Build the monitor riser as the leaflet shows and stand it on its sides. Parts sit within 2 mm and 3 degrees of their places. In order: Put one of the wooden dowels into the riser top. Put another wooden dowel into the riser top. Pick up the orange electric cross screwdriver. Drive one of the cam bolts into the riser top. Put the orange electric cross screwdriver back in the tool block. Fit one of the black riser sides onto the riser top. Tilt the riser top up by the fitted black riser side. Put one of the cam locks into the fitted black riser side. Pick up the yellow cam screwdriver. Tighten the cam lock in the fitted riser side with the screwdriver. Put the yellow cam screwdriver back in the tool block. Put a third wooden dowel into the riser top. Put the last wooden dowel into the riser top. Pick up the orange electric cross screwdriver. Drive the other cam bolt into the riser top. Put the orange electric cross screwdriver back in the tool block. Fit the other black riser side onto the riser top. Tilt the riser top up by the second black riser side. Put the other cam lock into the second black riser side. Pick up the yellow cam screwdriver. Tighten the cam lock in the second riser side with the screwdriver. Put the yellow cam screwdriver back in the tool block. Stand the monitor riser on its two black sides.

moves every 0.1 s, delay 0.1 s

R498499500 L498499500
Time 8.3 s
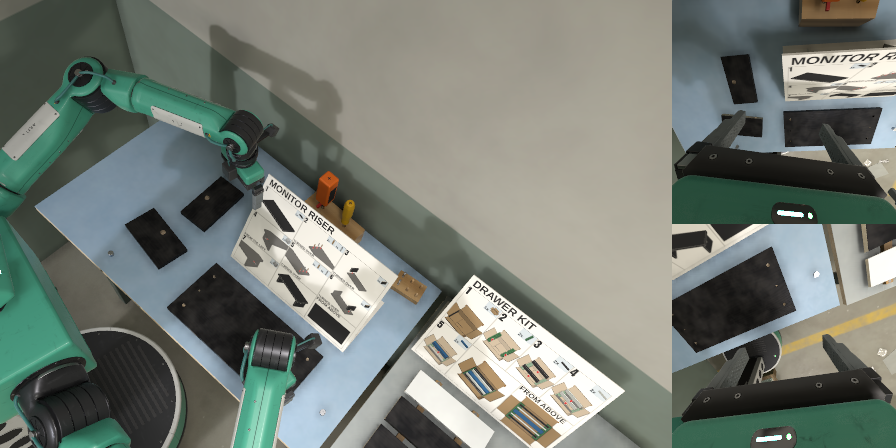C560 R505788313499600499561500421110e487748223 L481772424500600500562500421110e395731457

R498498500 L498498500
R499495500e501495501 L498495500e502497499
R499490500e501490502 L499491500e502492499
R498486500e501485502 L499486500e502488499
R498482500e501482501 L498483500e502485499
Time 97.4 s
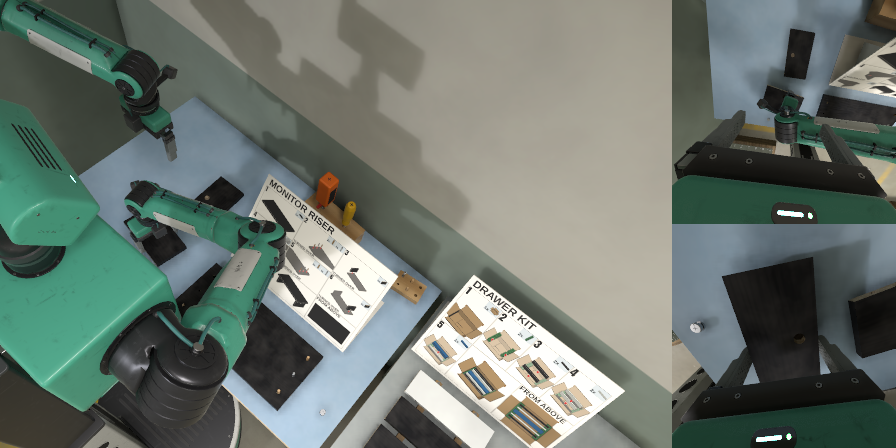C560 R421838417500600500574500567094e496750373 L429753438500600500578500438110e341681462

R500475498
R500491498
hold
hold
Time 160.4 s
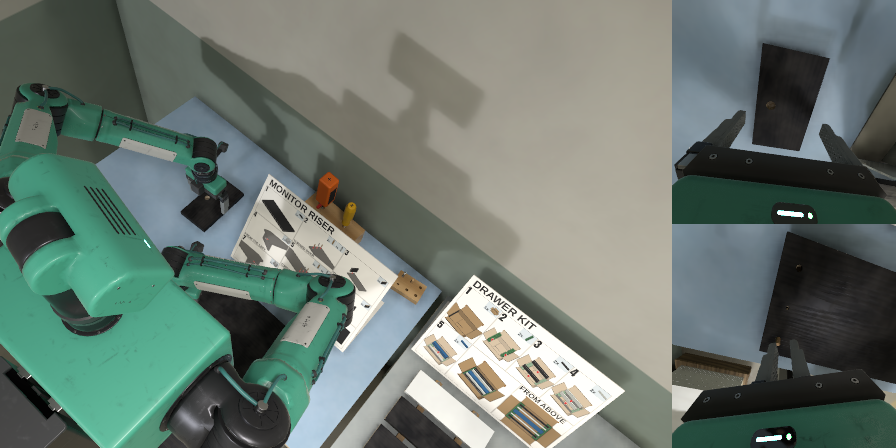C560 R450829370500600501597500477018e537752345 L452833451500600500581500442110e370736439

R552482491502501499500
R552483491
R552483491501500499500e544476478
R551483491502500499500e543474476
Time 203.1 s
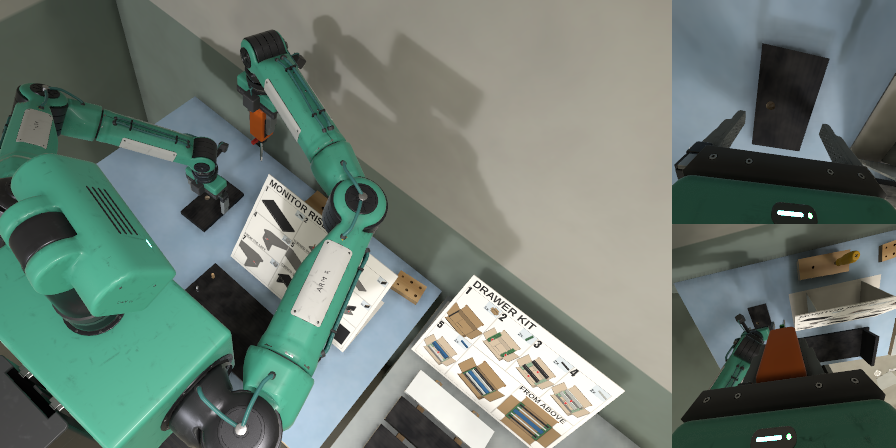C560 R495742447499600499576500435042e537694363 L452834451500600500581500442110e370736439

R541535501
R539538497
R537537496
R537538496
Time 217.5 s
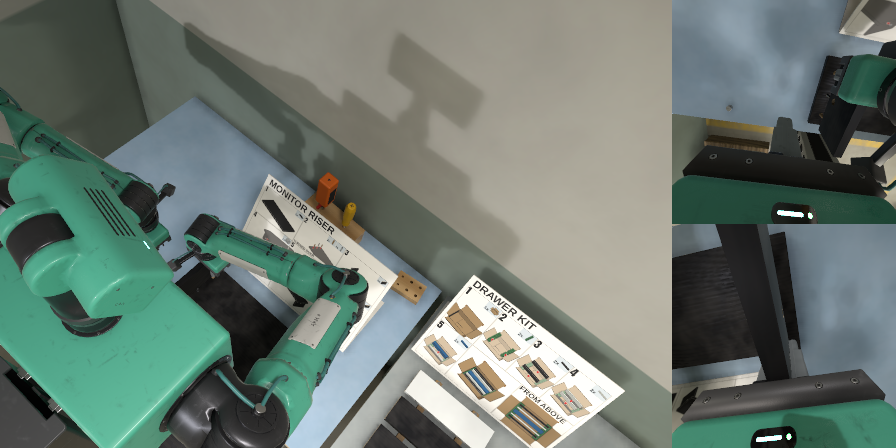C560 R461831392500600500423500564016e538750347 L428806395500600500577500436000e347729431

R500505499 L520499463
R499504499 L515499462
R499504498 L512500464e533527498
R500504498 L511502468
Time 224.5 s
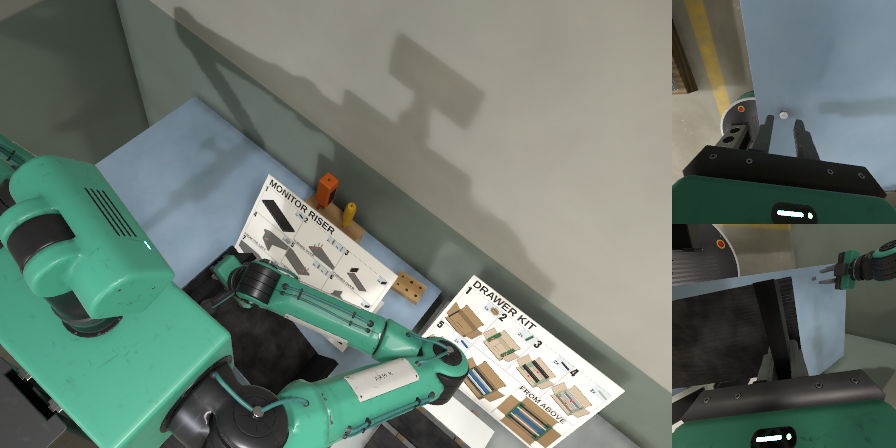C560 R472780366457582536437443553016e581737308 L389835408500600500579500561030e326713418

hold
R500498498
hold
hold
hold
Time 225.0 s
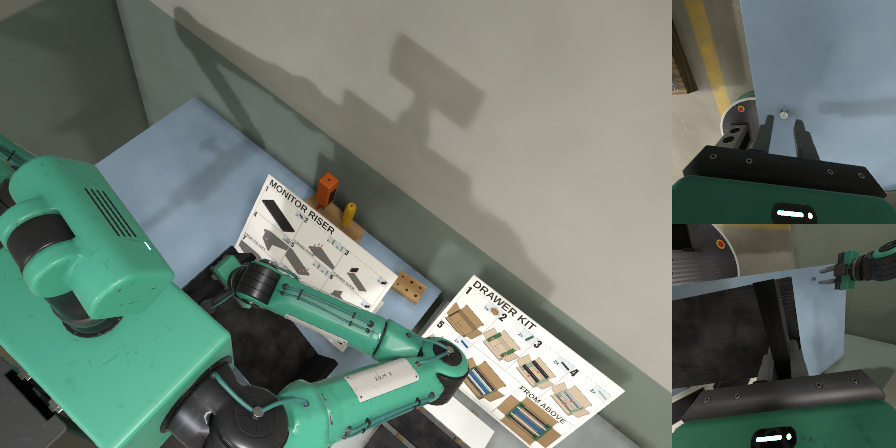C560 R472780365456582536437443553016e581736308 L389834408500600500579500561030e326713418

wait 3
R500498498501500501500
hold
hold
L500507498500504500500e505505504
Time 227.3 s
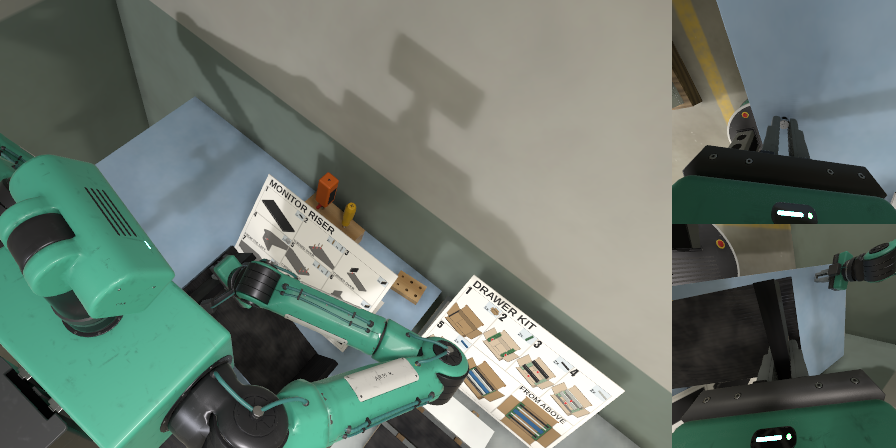C560 R472780365457582536437443553016e581737308 L390836407500600500586500551013e327714419

L515458492496498496500
L527460486492496492500
L539462481489495488500
L545463478487494487500
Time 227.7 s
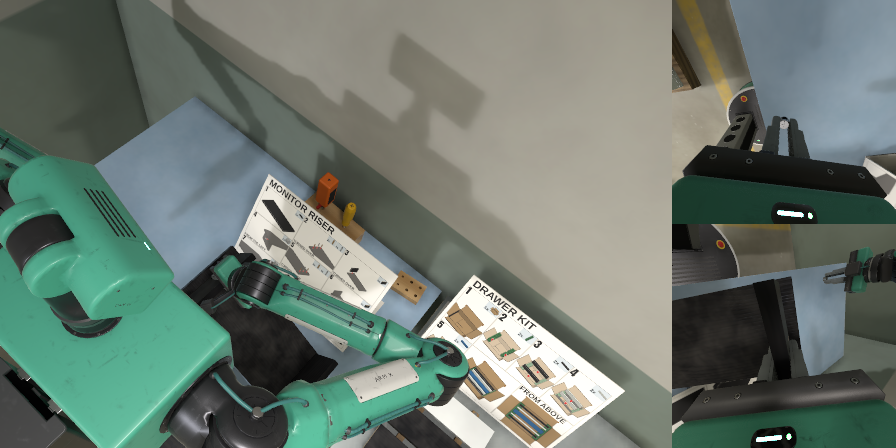C560 R472780365457582537437443553016e581736308 L401819403512599490583496555013e324705417

R500498498 L546463478487493487500
L545462478486493487500
L545462478486494487500
L545462478486494488500
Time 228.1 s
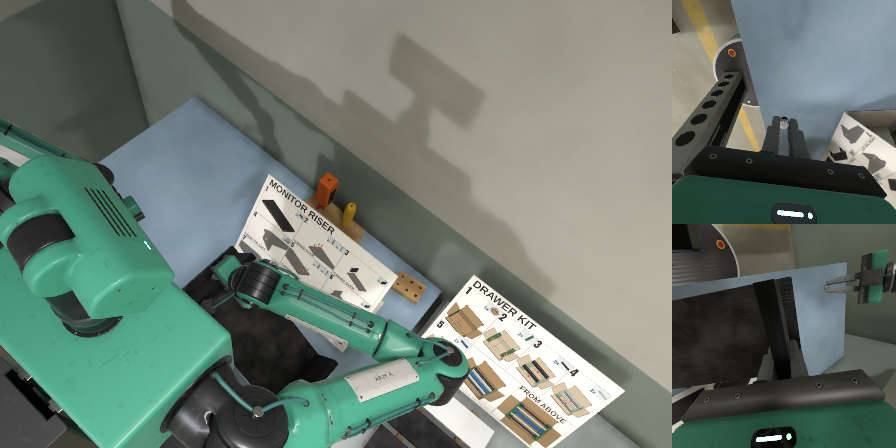C560 R472780365457582537437443553016e581736307 L420803394532591474576492564013e324705418

L544462478485495488500
L545462478485495488500
L545462478485495488500
L544461479484495489500e515514512
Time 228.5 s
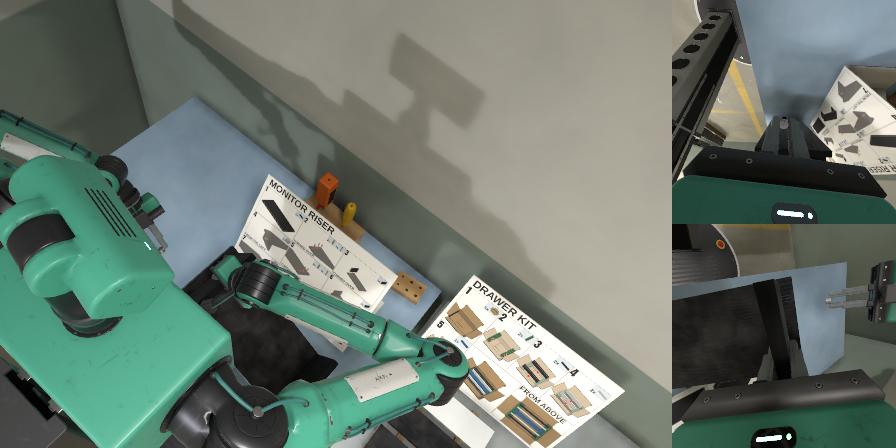C560 R472780365457582537437443553016e581736308 L437789387547579460570494571013e327708420

L543462479484495489500
L543470477486496490500
L539482476489497492500
L533497477494498496500
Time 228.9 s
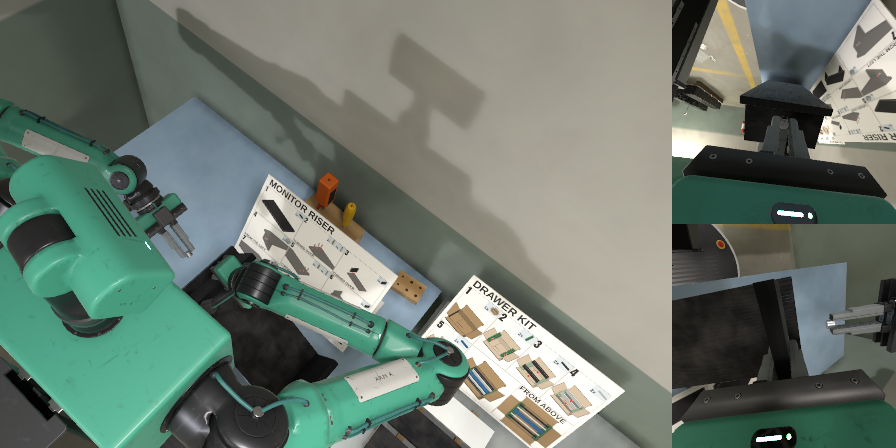C560 R472780365457582536437443553016e581736308 L456776379561561449565499576013e334716425

L525509479498499498500
L514510486
hold
hold
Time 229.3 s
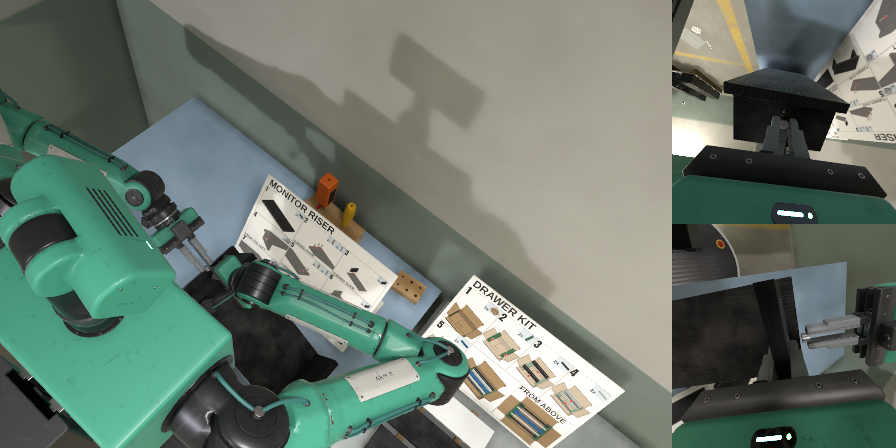C560 R473780365456582536437443553016e581737308 L465778373563557448564500577013e344728429

hold
hold
hold
hold
hold
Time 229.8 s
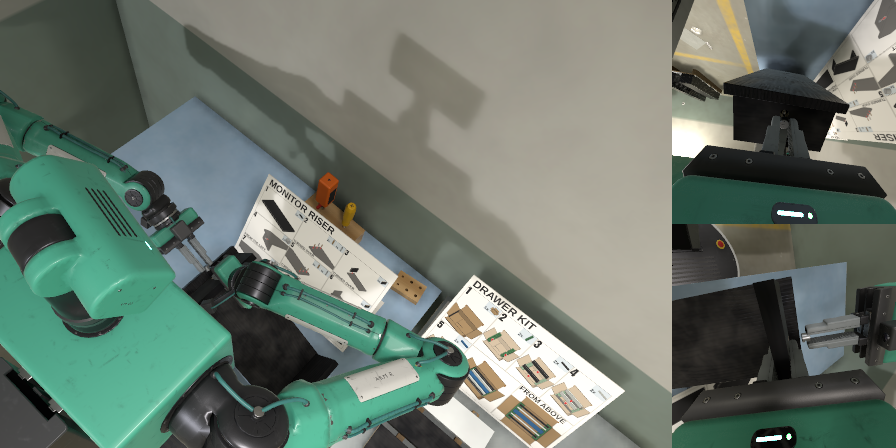C560 R472780365457582536437443553016e581737308 L464778373563557448564500577013e344728429

hold
L503501496
L505504495500501500500
L507505494
L507504494501501500500
L504503495
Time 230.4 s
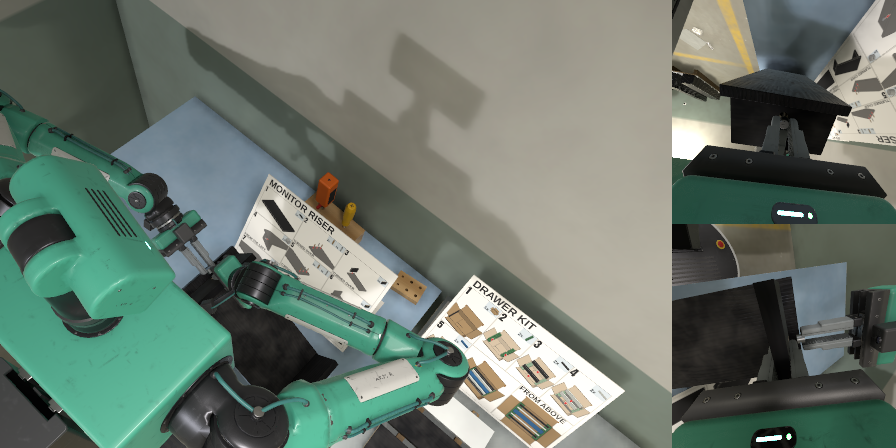C560 R472780365457582537437443553016e581737308 L467780371563557447565500576013e347731430

L502503497
L501503498
R500498498502500502500 L501502497
L501501496
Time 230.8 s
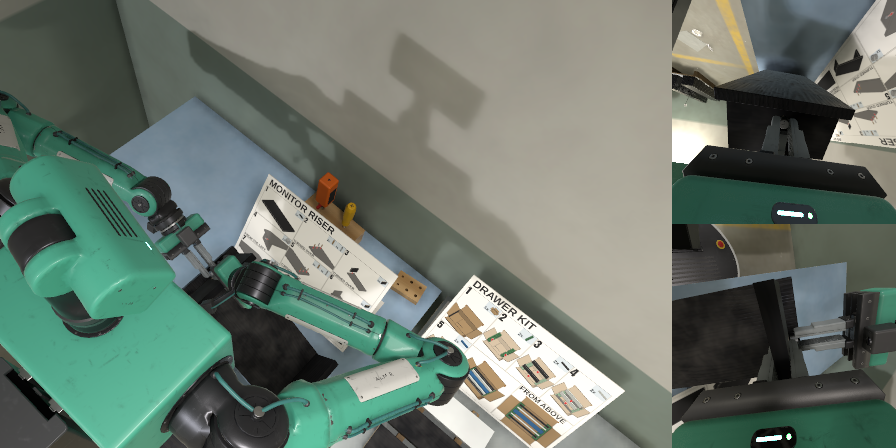C560 R472780365456582536437443553016e581737307 L468782371562558447565499576013e348732430

R500498499 L501500496
hold
hold
L502500499
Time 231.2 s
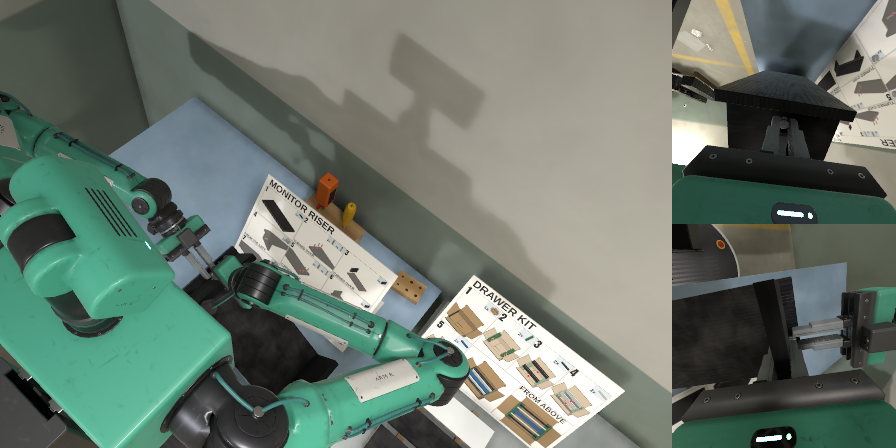C560 R473780365457582537437443553016e581736307 L468782370562558447565499576013e348733430

L502500500
hold
L501499499500500499500
L501500498
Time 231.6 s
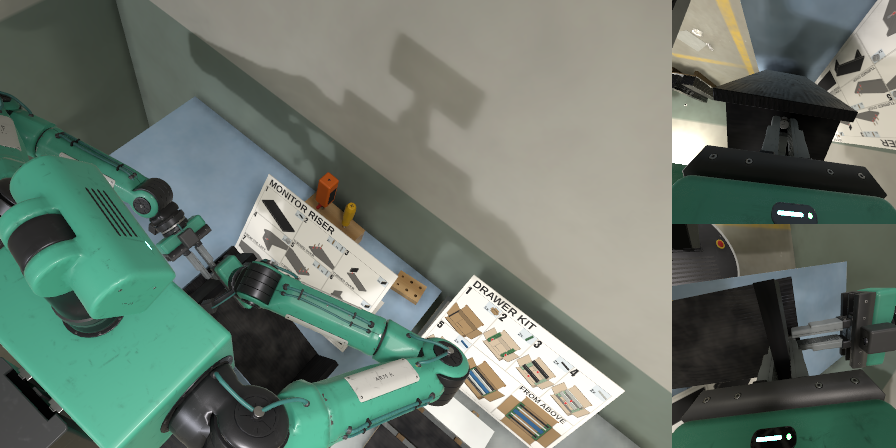C560 R473780365457582537437443553016e581737307 L468782370562557447565499576013e349733430

L501500497
hold
hold
hold
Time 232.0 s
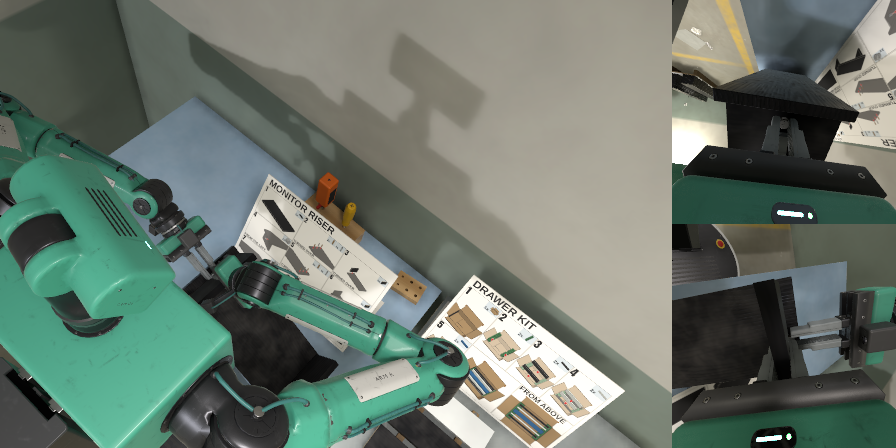C560 R473780365457582537437443553016e581737307 L468782370563557447565499576013e349733430

L501500498
L501501497
L502501497
L502501497500500500513
hold
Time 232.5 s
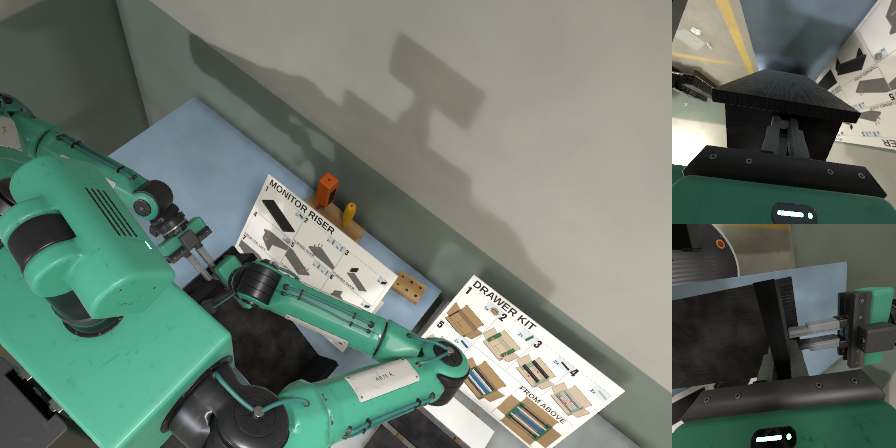C560 R473780365457582537437443553016e581737307 L469783369563557447565499576013e349734430

hold
hold
L499498499
L493493504
L486486511
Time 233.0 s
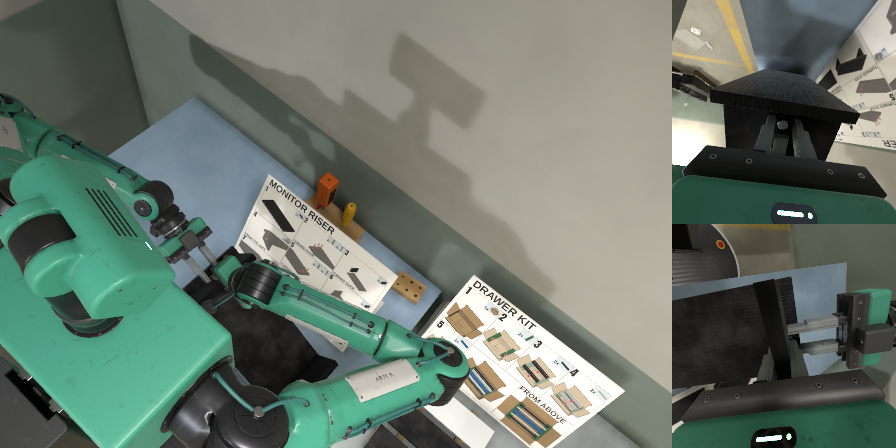C560 R473780365456582537437443553016e581737307 L469783369563557447565499576026e349734430

L481476520502501500500
L483470527504502501524
L503468527508504501500e501479507
L526470523512507502500e529498520
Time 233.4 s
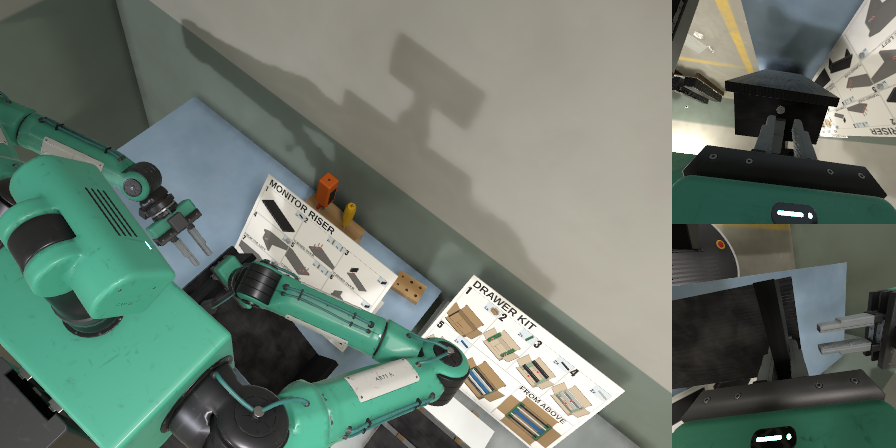C560 R472780365456582536437443553016e581736307 L462772379561559448567497575042e341720430

L539472522515508503500
L542474521516509503500
L542476521515509503500
L542477521515510503500
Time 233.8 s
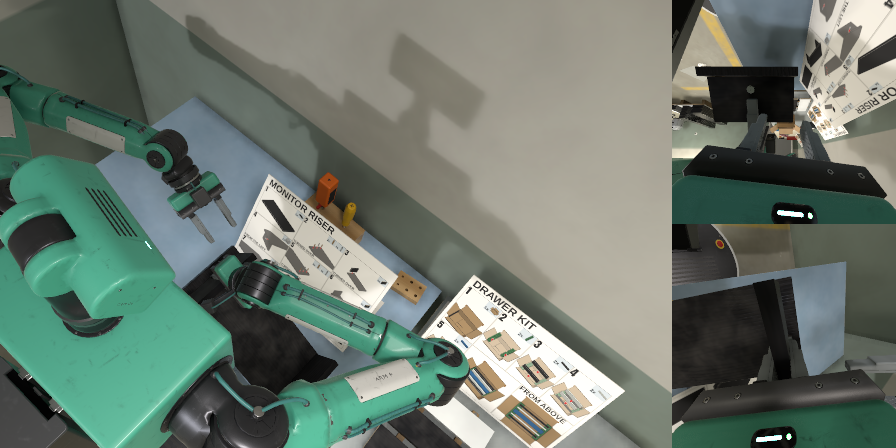C560 R473780366456582537437443553016e581737307 L475762389554571454574486565050e357723438

L544481522516511503500
L546485522516511503500e564489516
L547491523516512504500
L546496524515512505500
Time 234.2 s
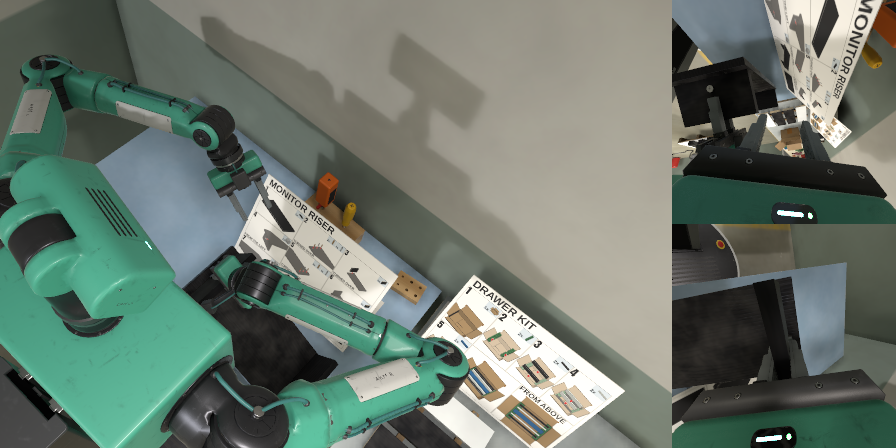C560 R473780365456582537437443553016e581737308 L496754401541584464586477546050e390719448

L545502524515513506500
L545507525515513506500
L545514524514513506500
L543520523512513506500e552493491
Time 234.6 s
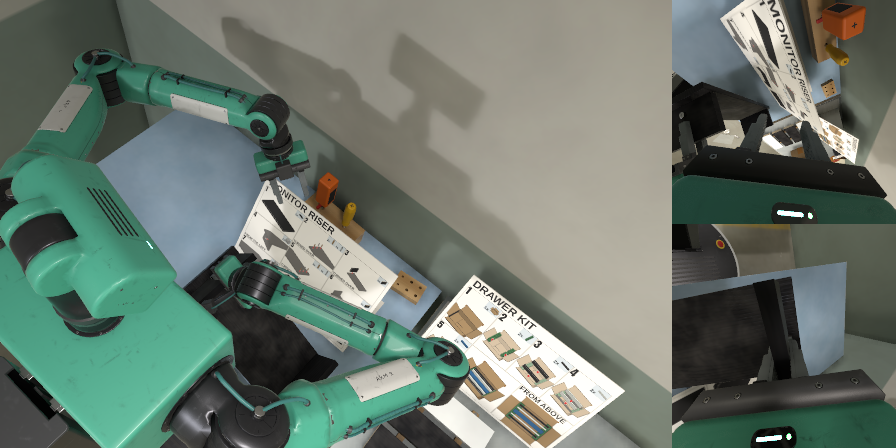C560 R473780365456582536437443553016e581737308 L513755411529592475594478526050e409716449

L540527522511512505500
L538531521511511505500
L535535519510511506500
L534536519509511506500
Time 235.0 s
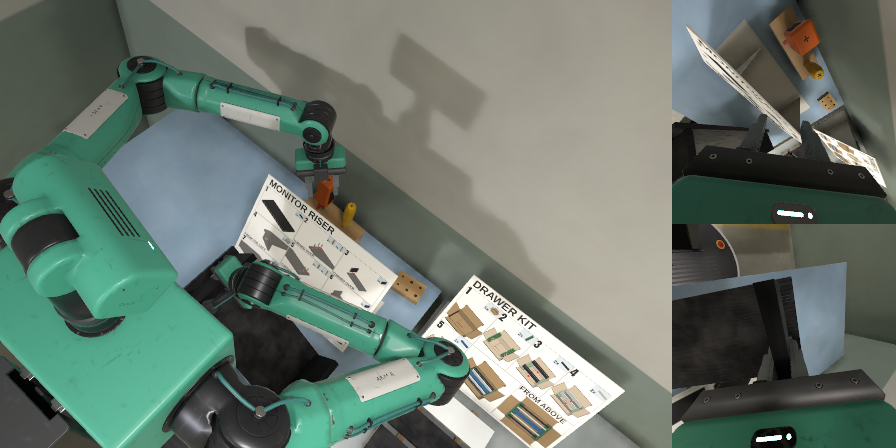C560 R473780365456582537437443553016e581737308 L533767422514598487599486503050e436715442

L533538519509511506500
L532539518508511506500
L527540515507509505500e542509470
L521537512506507503500
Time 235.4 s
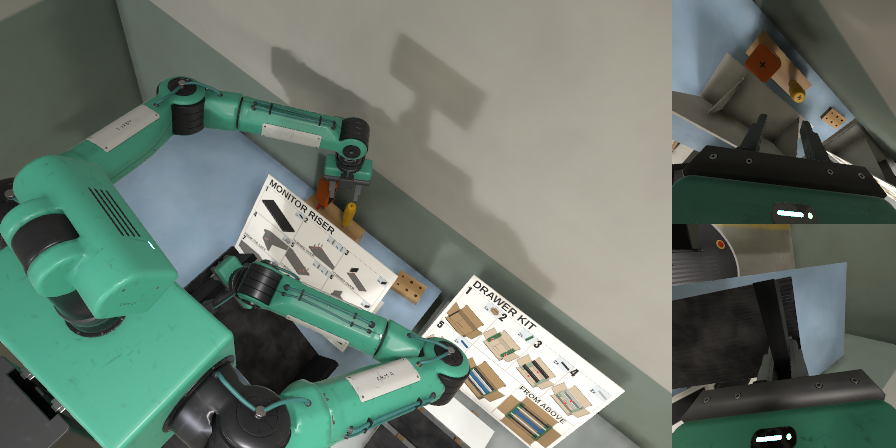C560 R473780365456582537437443553016e581737308 L545781430504600495599496488050e450717434

L511524507
L502510502501501500500
hold
R498498500502500502500
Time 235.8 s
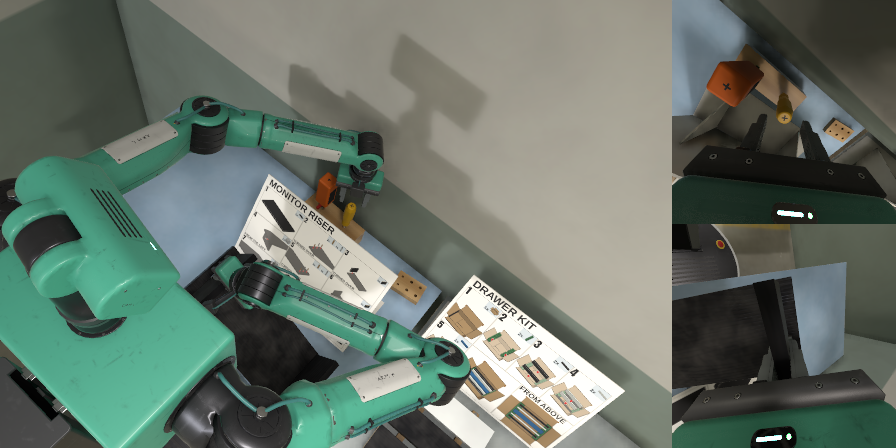C560 R473780365456582537437443553016e581737308 L551791433500600500598500481050e460720427

hold
hold
L498499500
L497499500
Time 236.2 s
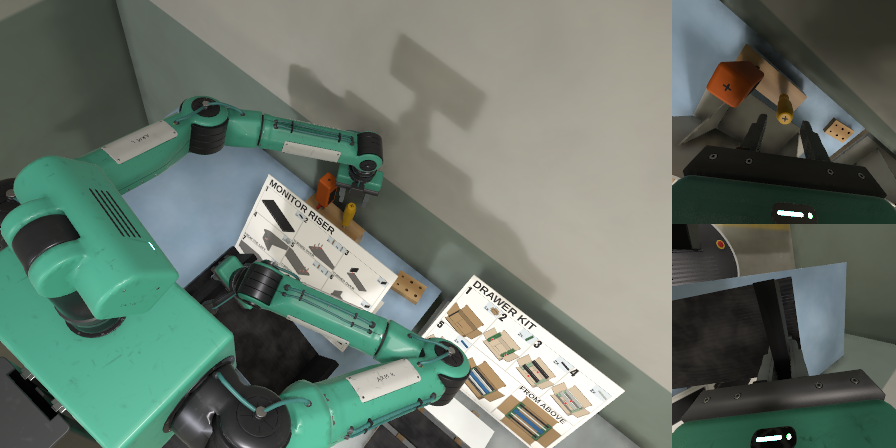C560 R473780365456582537437443553016e581737308 L551791434500600500598500481050e459720427

hold
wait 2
R498498499
hold
hold
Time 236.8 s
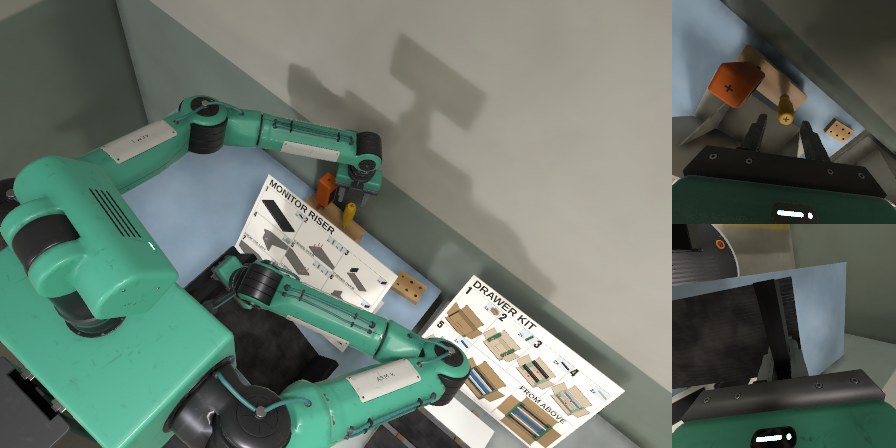C560 R473780365456582536437443553016e581737308 L551791434500600500598500481050e459720427

hold
L500504498
L500510497501499500500
L500515497501498500500
L500518498
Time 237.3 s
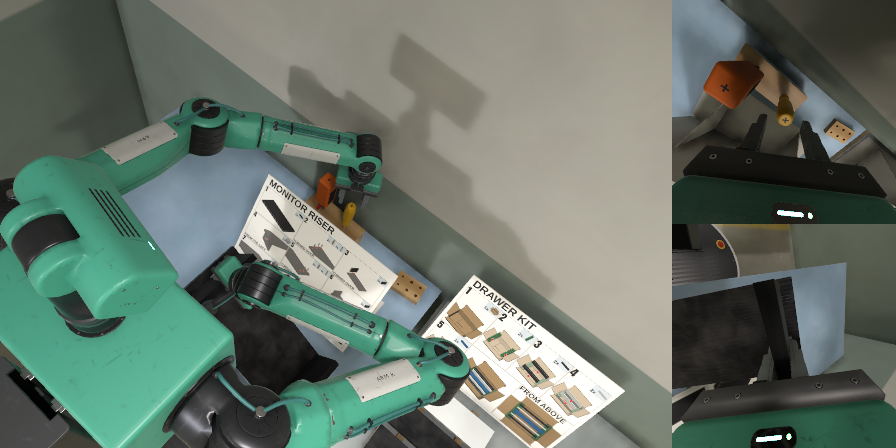C560 R473780365456582536437443553016e581737308 L551794433500600500598500482050e460722426

L500526498
L500531499
L499522499
hold
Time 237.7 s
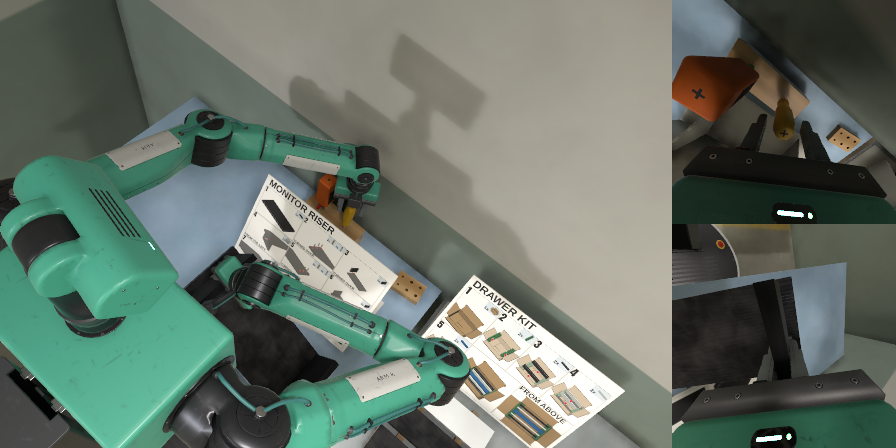C560 R473780365456582537437443553016e581737308 L552806433500600500599500483050e462729422

hold
L498498499500500500460
L498499499500500500460
L499499499500500500460
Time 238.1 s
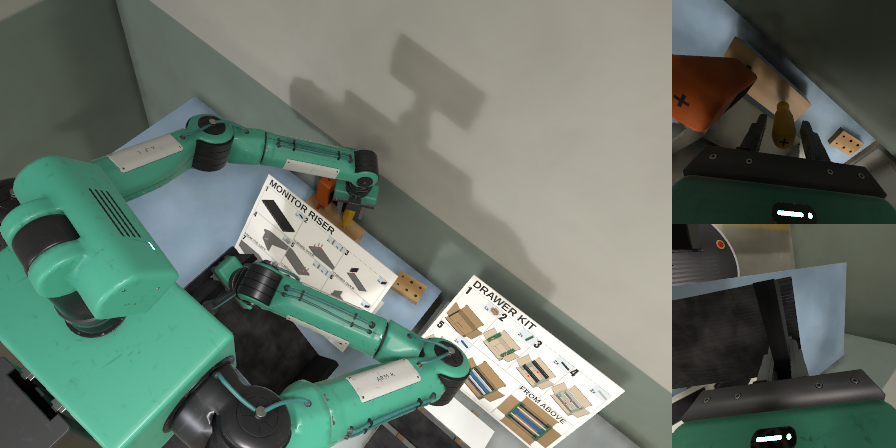C560 R473780365456582537437443553016e581737308 L552806433500600500599500483035e462729422

L499499499500500500472
hold
hold
hold
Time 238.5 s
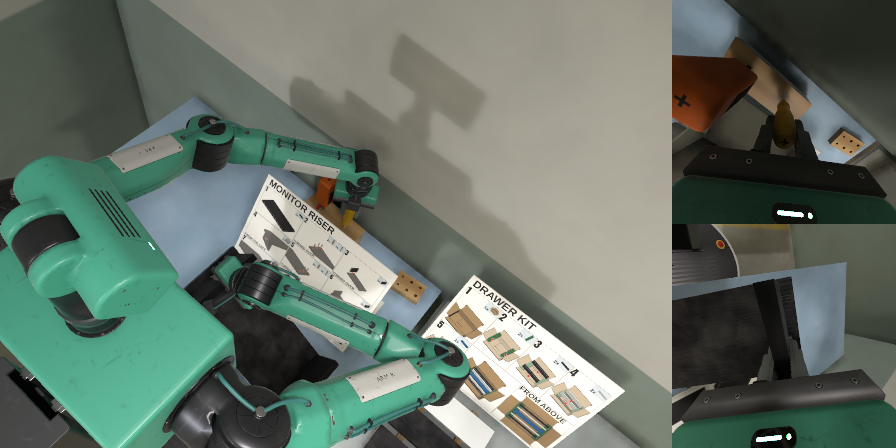C560 R473780365456582536437443553016e581737308 L552806433499600500599501483027e462729422

hold
hold
hold
hold
L499498499
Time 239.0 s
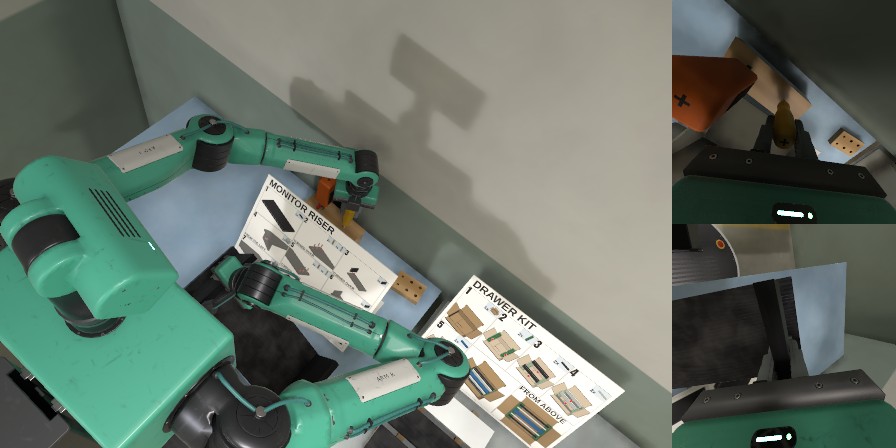C560 R473780365456582537437443553016e581737308 L552806433499600500599501483027e462729422

hold
hold
hold
hold
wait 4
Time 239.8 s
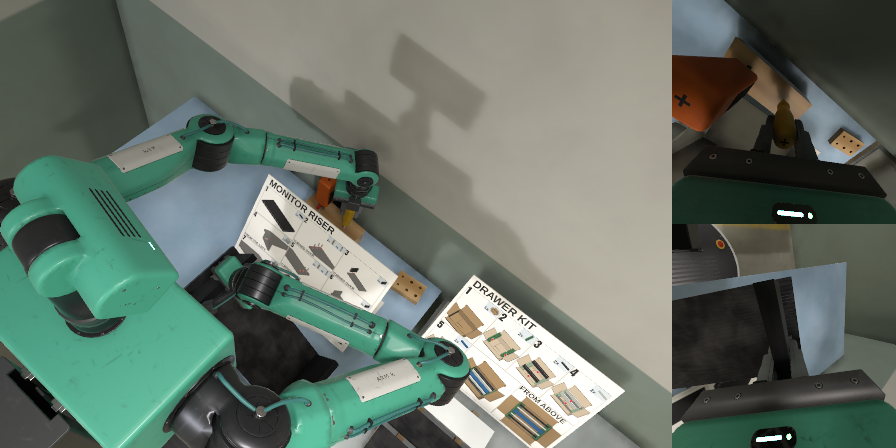C560 R473780365456582537437443553016e581737308 L552806433499600500599501483027e462728422

hold
hold
hold
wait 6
L498475499e499487506
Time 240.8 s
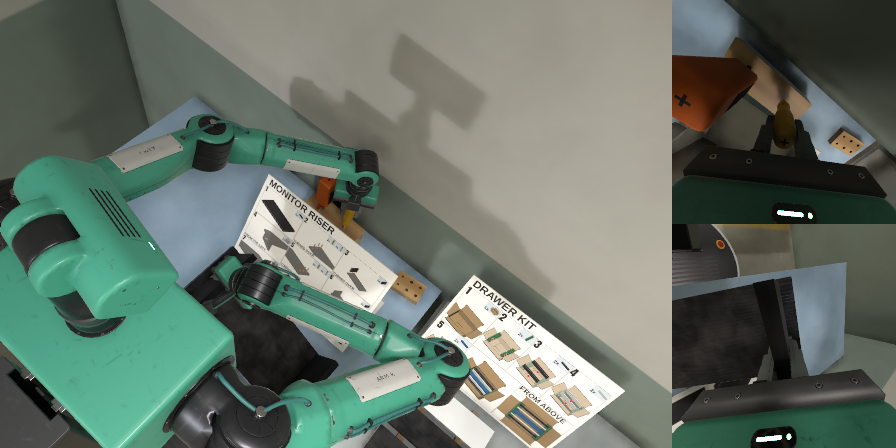C560 R473780365456582537437443553016e581737308 L552806433499600501599501483027e462728422

L498452499e495475513
L497441499499499499500e495471515
L495443498e491473514
L486445497498497498500e484477519
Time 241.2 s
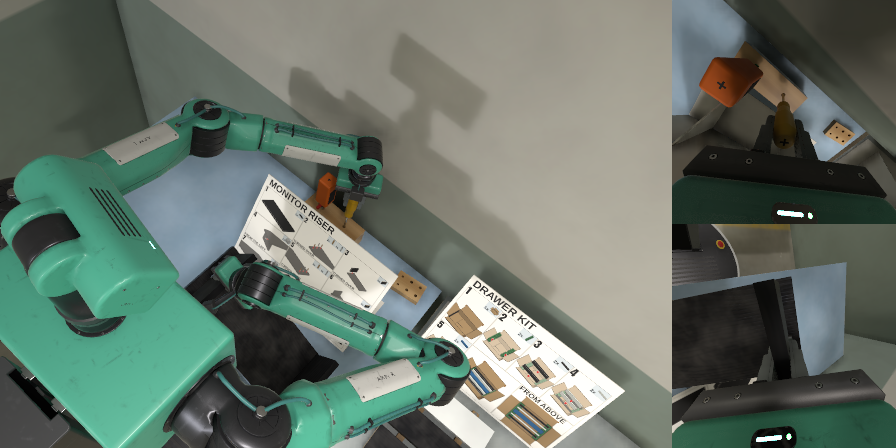C560 R473780365456582537437443553016e581737307 L551791433500600500599500483027e459720427

L477448494496494497500e472481524
L471450493495493495500e466484526
L469450492494493495500e463484524
L469452492494492496500
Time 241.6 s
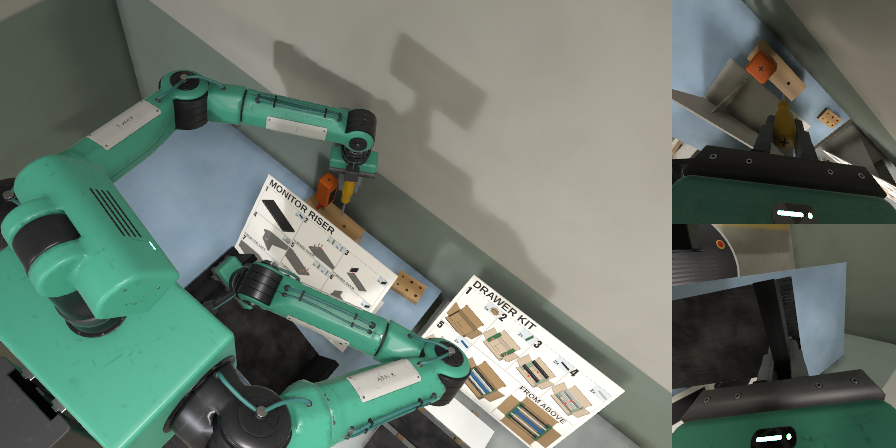C560 R473780365456582537437443553016e581737307 L542766430507600495599493492027e443709440

L469452491494492496500
L469452491494493496500
L469452492494493496500
L468453491493492496500e467485512
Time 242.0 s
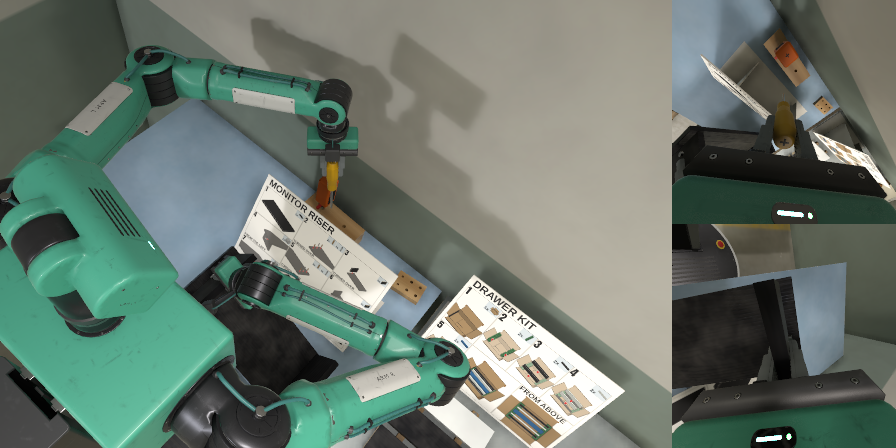C560 R473780365456582537437443553016e581737307 L531749427514598489599486502027e432705445

L467454490493492495500
L463457489492491495500
L459461488491490495500
L455469487489489495500
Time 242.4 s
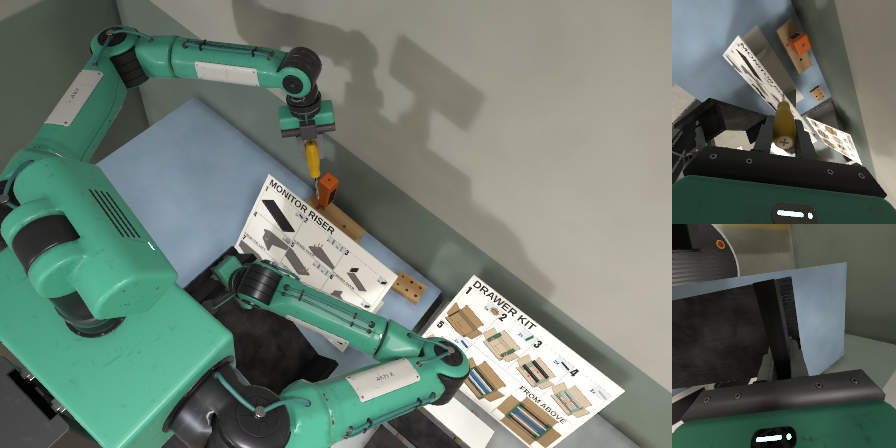C560 R473780365456582537437443553016e581737308 L515728422524595481596479518027e412699450

L452477486488489495500
L448486485487488495500
L447492485486488494500
L446500485485488495500e427512491
